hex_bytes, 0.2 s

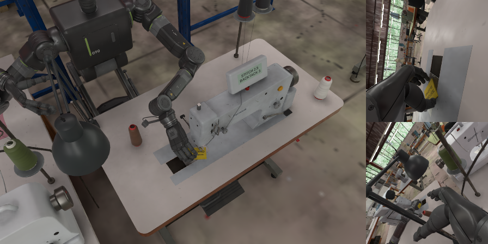R -468 728 670, 94 22 28, 20 31 -93, 96, tips 15 -12 123, 21 106 124, 4 106 125, -13 107 122, -28 104 102. L -9 1032 612, 58 81 -4, -4 8 100, 49, tips 15 -15 124, 21 -79 126, 4 -79 125, -12 -80 122, -28 -82 109. Camera 1051, -2 80 59, 100 3 0

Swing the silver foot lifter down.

8008008008008008000008008008008008008008008008008008008008008008007FD80F7A58168058027AC800800800800800800800800800800800800800800800
